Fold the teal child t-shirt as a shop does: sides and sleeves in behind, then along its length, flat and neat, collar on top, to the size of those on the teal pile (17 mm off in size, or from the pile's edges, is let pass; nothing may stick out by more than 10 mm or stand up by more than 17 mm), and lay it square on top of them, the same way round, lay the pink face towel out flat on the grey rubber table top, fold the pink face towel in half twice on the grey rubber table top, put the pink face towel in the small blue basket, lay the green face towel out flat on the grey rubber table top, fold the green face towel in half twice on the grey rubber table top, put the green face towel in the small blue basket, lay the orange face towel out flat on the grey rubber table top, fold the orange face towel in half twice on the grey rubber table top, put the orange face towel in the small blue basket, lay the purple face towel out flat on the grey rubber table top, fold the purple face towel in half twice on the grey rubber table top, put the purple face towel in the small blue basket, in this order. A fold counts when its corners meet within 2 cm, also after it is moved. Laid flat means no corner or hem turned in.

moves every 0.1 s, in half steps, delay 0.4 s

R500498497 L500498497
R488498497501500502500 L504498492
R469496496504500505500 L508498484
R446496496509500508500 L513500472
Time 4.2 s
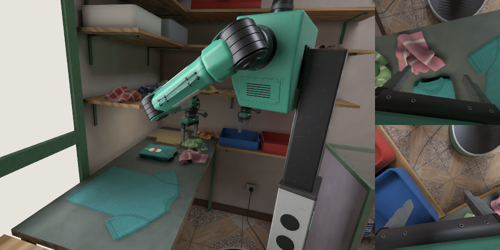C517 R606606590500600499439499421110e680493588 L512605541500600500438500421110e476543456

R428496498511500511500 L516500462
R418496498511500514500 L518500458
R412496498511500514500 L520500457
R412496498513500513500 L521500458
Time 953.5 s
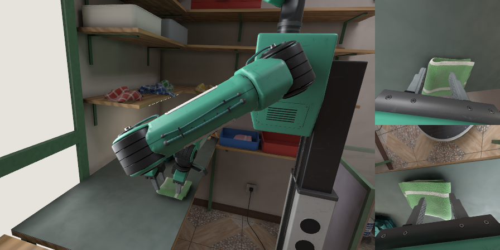C517 R504634454493595531473528408050e541576524 L480634462522595522527472592050e480550364

R501534502 L501532504
R501540502 L501538504499502498500
R501534502 L502532503
R503522500 L504522502
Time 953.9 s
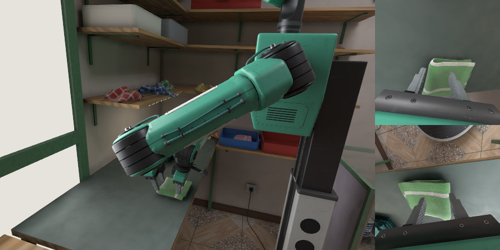C517 R504635454493595531473528408050e542577524 L480635461522595522527472592050e480550364

R503512500 L503510500
hold
hold
hold
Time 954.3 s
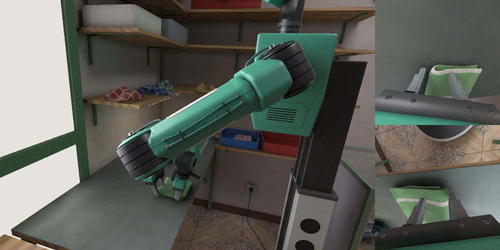C517 R504642454493595531473528408050e544579522 L479642462524595522527472592050e482554367

hold
hold
L502498503
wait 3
L504500502
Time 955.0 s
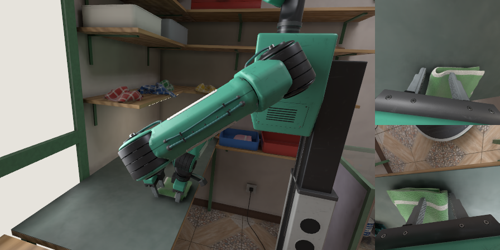C517 R504644454493595531473528408050e544579522 L479644462523595522527472592050e482554367

R501502502 L504502502
R502504503 L504504502
R502504503 L504506502
R502506503
hold
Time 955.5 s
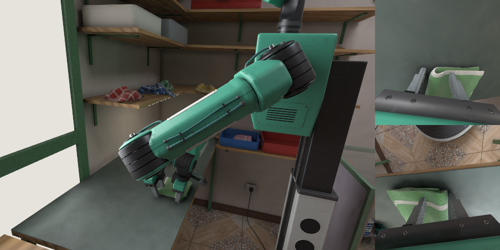C517 R504644454493595531473528408050e544579522 L480644463523595522527472592050e482555367

L504506502
hold
hold
R504504505502502499495 L505506504504500499495
R503504508506502498500 L505506506506500498500
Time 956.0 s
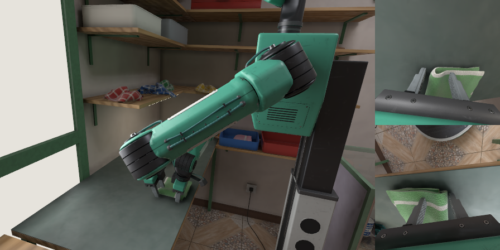C517 R504645454492595531473528408049e544579522 L480644463523595521527473592050e482555368

R505504509510500497493 L506504508510500497494
R505502509510500497493 L506502511512500496500
R504502512510500497500 L505502509510500497493
R504500512506500498494 L507502512
R504502512504500499500 L505498509504500499493
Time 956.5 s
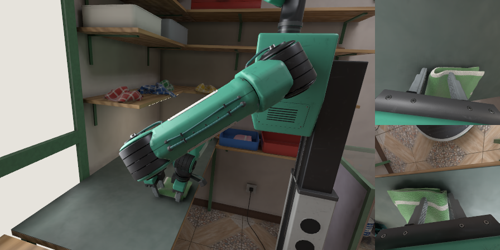C517 R504645454493594533473530409043e544579522 L480644463523594523527471592039e483555367

R505500509503500500495 L507498512
R505498509 L505498506502500499495
R503498508500500500493 L505498506
R503500508 L505500509501500502493
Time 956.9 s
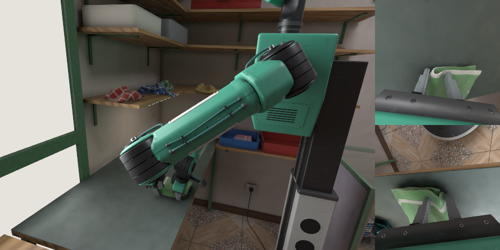C517 R504645456495593538473535410032e543579520 L480644464525593528526466590026e484556366

R505500509500500500494 L505500509
R505500509 L506500508500500500493
R505500509500500500493 L506500511
R503500510 L506502511500500500495
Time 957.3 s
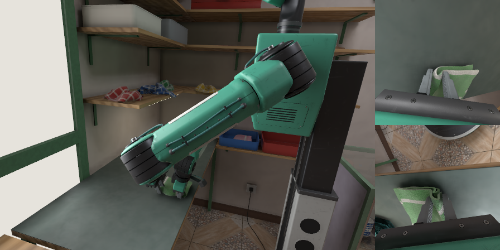C517 R505645457495592538473536411021e543579521 L481644466526592529526464590017e484557366

R503502510500500500495
L502502506500500500495
L502502506500500500504
L504504505501500502504
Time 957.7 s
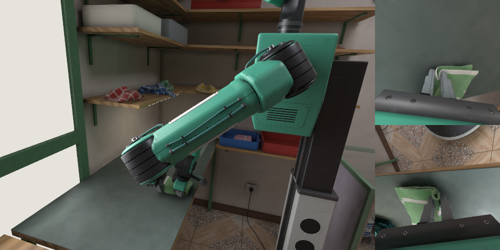C517 R505644458495592538473536410013e544579522 L481644467525592529526464590014e484557367

R501504504500500500496
hold
hold
hold
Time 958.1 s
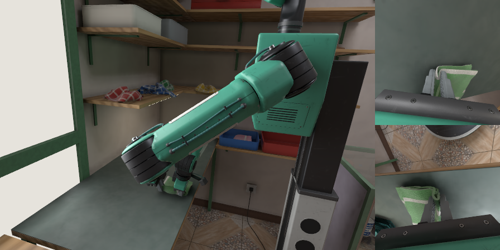C517 R505644459495592538473535410011e544579523 L481643467526592529526465590012e484557368

hold
R502494506 L502494506
R503484508 L503484508498500501500
R504470512497500502500 L504470512496500501500
R505456516494500502500 L505454516494498502500
R510446525492500503496 L508444527491498505500
R512440531491500505504 L511440534488500504500
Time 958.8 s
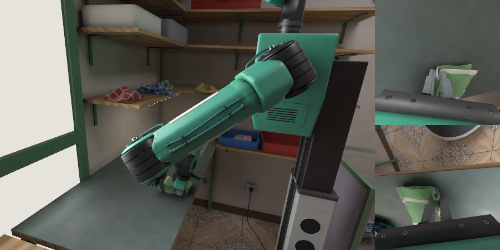C517 R505643459495592538473535410011e544579523 L481643467525592529527464590012e484557368

R514438537488500504500e508480562 L512438539488502504500
R515442542487500503500 L514442540488500504500
R514446545490500503500 L515446542487500503500
R516450543490500503500 L516448543487500503500
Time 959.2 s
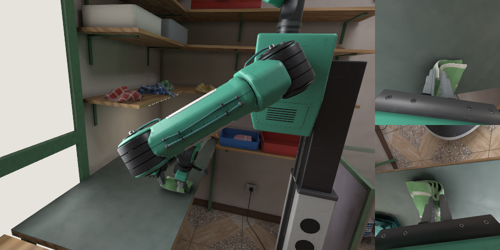C517 R506635463494594534473531409010e545577530 L482634471523594525526469591011e481553370

R515452542490500503500 L515450542490500503500
R514456540490500503500 L512456539492500503500e489474551
R511466530 L511466530494500502500
R506478518496500501500 L506478518496500501500
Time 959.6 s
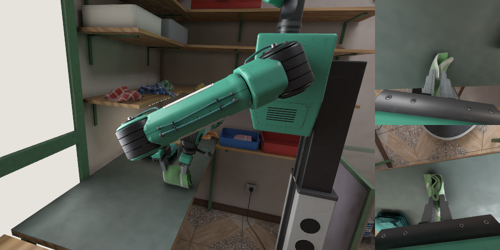C517 R508624470491596526472523407010e548574544 L484623478521596517527477593011e477547381

R505490506 L503490508
hold
hold
hold
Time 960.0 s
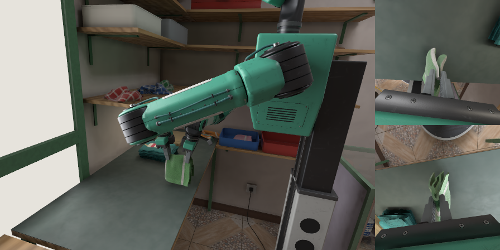C517 R511613480489598519472515405010e553570555 L487613488519598510528485595011e474542392

hold
hold
hold
L500498497
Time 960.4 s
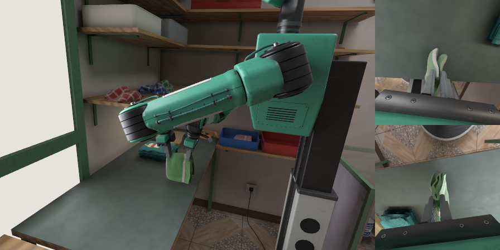C517 R512612481489598518472514405010e554570556 L488611489519598509528486595011e474542393

hold
hold
hold
hold
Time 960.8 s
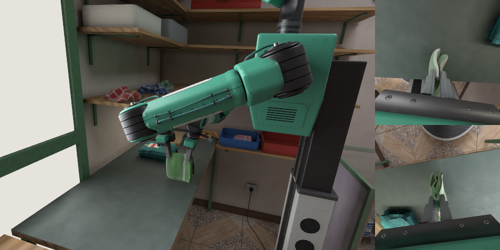C517 R512612481489598518472514405010e554570556 L488612489519598509528486595011e474542393

hold
hold
hold
hold
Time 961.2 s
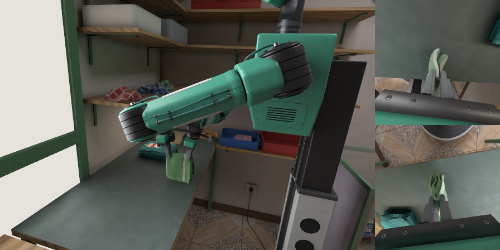C517 R512612481489598518472514405010e554570556 L487611489519598509528486595011e474542393

hold
hold
hold
hold
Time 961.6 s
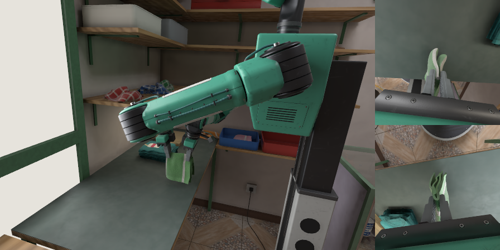C517 R512612481489598518472514405010e554570556 L487611489519598509528486595011e474542393

hold
hold
hold
hold
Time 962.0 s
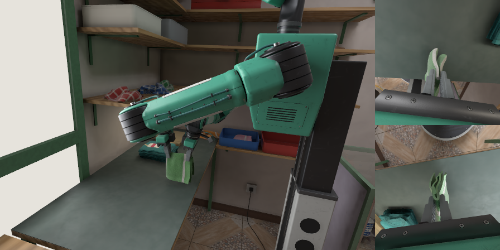C517 R512612481489598518472514405010e554570556 L487611489519598509528486595011e474542393

hold
hold
R501508492 L502508493
R501518484503500500500 L500518487501500502500
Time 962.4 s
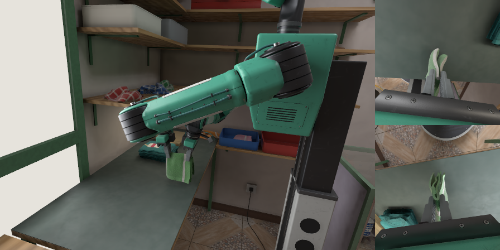C517 R512612481489598518472514405010e554570556 L487611489519598509528486595011e474542393

R497524477504500499500 L496524478506500501500
R495526471509500498500 L494526469509500498500
R492526463510500497500 L492528463510500497500
R491526459510500497500e465504449 L491526462513500497500
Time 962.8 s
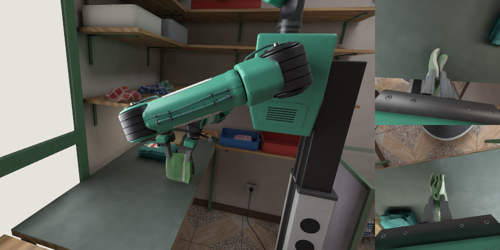C517 R512613481489598518472514405010e554570556 L487612489519598509528486595011e474542393

R491526459512500496500e449488451 L491528459513500497500
R491528459513500497500e439474451 L488530459512500496500
R489532460512500496500e445476449 L488534459512500496500
R489536460510500497500e464492444 L489536460512500496500
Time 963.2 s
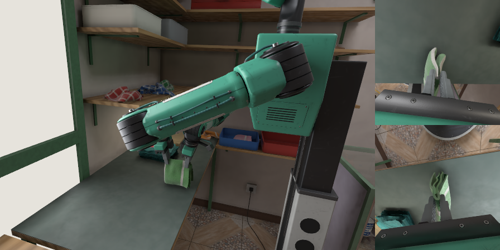C517 R510618476490597523472520406010e550573548 L486617484520597513528481594011e476545384

R491538459509500498500e480506439 L491538459510498497500
R492538461509500498500e488512439 L491538459509498498500
R492538463509500498500e490512439 L492540461509500498500
R492538463508500497500e492510441 L492540463509500498500
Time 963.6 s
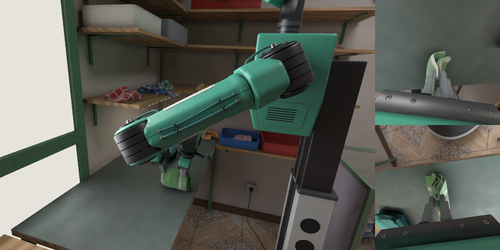C517 R507626466493594533473530408010e539569537 L483625474523594523527471592011e478549372

R491536466506500498500 L491536466504500499504
R492532471 L494532469503500500500
R496522478 L496522478503500500500
R499514486500500500500 L499514486
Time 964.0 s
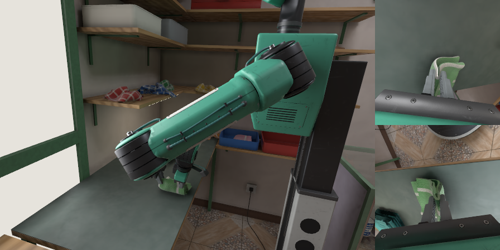C517 R505634457495592540474537411010e536571523 L481634465525592530526463589011e482553362

R501506494 L499506493
hold
hold
R500500497500500500510 L502500499497500500510
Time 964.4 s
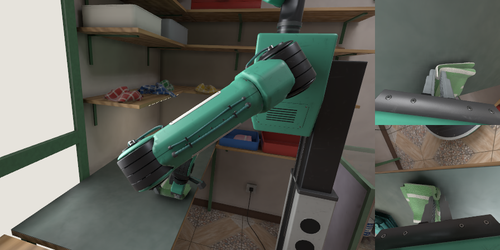C517 R503642450496591542474540412010e535573514 L479641458526591534526460588011e485555357

R499502493498500501521 L501502494497500500521
R500504490494500502500 L498502491494500502500
R497502487490500503530 L497500487490500503508
R496496482488500504500 L498494484488500504500
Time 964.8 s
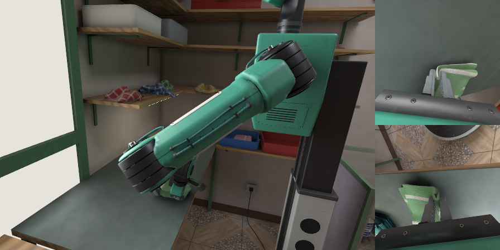C517 R503642449496590543474540412010e535573512 L478642457526591534526460588011e486555357

R495488481488500504531 L496486482488502504500
R498472484488500504500 L498472484490502503500
R499460488490500503500 L499458488491500502500
R501460494491500502500e489486516 L501458494491500502500
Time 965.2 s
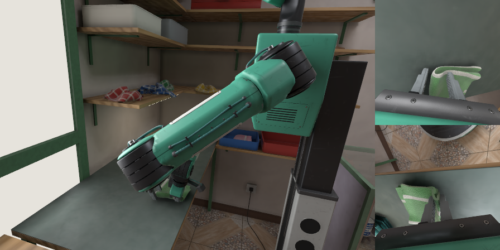C517 R502643447495592540474537411011e535574512 L478643455525592530526464590040e485555357

R502466499 L502466499494500502503
R501480502498500501500 L501480502
hold
hold
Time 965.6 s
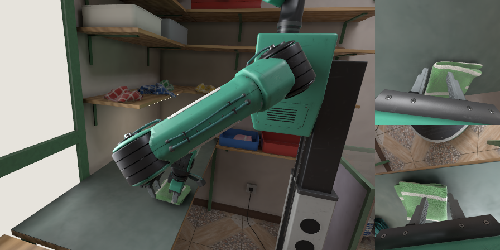C517 R501638443493595532473529408042e535573514 L477638452523595522527472592040e483550356

hold
hold
hold
hold
hold
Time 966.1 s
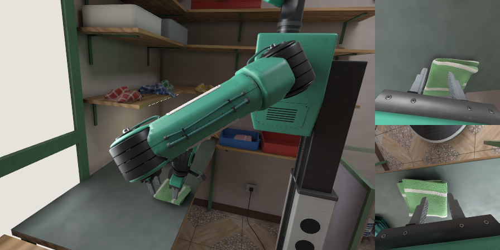C517 R501634443492595529472526408042e534572515 L477633451522595520528474593043e482548356

R502496503 L504498502
hold
R502498503
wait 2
R506496505498492501500 L502496503500500500497
R511494511495484504497 L504496505
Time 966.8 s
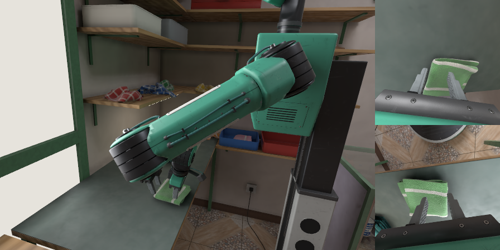C517 R501633443492595530472527408042e534572515 L477633452522595520528474593043e482548356

R518492516495478506500 L503496508498500501500
R520490520495472506500 L505496509496500501495
R520490520495470506500 L505496509496500501500
R519492518492470506495 L505496509e491494515
R521494517492470506500 L505498509498500501500e493496513
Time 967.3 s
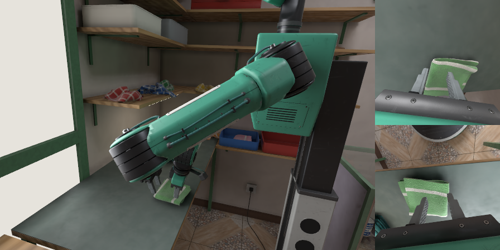C517 R502633444489596528478525406039e534571519 L477633452522595520527474593040e482548356

R519496515495470506500 L506498511497500502495
R518496514495470506500e500480543 L506496511
R518496514495470506497 L506496511497500500497
R515498516505472509500 L506498511496500501500
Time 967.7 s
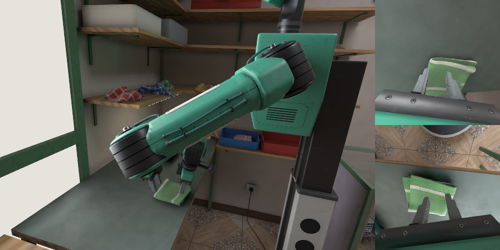C517 R506631448479596520498520402034e535570529 L477632454522596518528477593035e480548358

R515500516513474510500 L507498512494500502497
R514500515519476511500 L509498511
R514502512519478511497 L509498511496500501500
R514504512519478511500 L509498511494500502500
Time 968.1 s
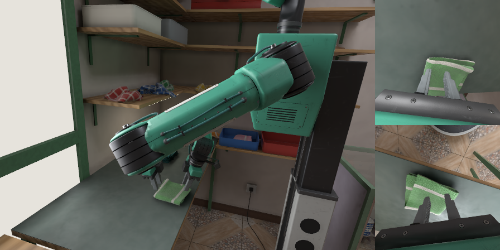C517 R510631452471595510519516403031e536566538 L478632456521596516528479594027e480548361

R514504512519476511500e483486491 L508498514494500502495
R514504512520476510500e481484489 L509498515496500501500
R511506511519478511500 L508498514496500501497
R513508510519478511500 L510498513497500502500
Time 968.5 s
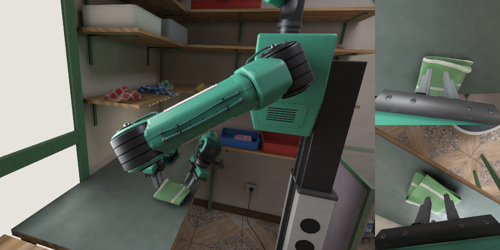C517 R512631455461591515535529411028e534564538 L479632458520597512528482594024e479548365

R513508510519476511496 L511498514495500504500
R512506509519476511500 L509498515494500502500
R510508510519476511500 L509498515496500501495
R509510508519476511500e485490484 L511498517496500501500
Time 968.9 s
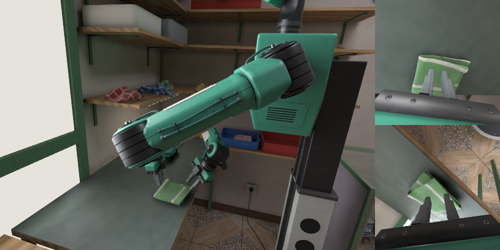C517 R515632457452586519546543422028e531561536 L480632461520598509528486595016e478548369

R511508507519478511500 L511498517496500501500
R511508507519480511500e501508489 L512500519496500501500
R509508508521482511496e516522495 L511500517494500502496
R510512510524484514500e524530494 L512502519494500502500
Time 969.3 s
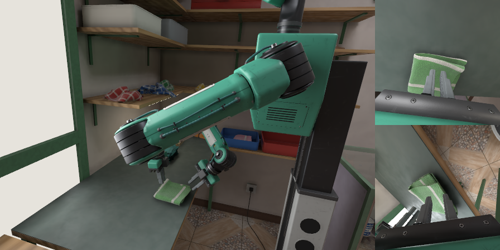C517 R517635459440577521555559441024e529560533 L482632464518598505528490595011e478549374

R507512509524486517500e524532492 L513506520494500502497
R508514507524486517500e525532493 L513510520494500502500
R508514507522486516500e525530493 L513508520494500502500
R506510505518490514500e520522497 L511506517497500502500
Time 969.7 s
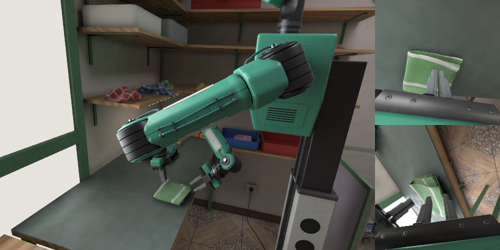C517 R519637461431570521558569457024e529562530 L484632468517598502528493596004e478549380

R506506505512494509500e516516498 L509504511497500502500
R504502502506496505500e508508501 L505502506
hold
R500500500500500500500
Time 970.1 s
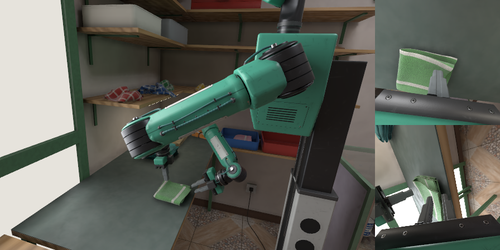C517 R520640463420555524551583479020e535569528 L487634473516599497528499596000e478550387

hold
hold
hold
R502498499 L503498498
